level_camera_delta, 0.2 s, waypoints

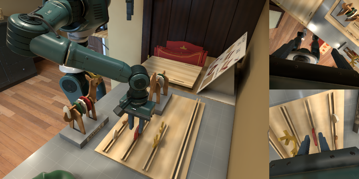R 15 465 446, 0 100 0, -89 0 45, 26. L -17 169 898, 0 100 0, -8 0 -100, 110. Base. Camera 543, 1 56 83, 100 -2 0

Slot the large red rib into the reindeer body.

R500516500500500499500 L500500500 B500500500
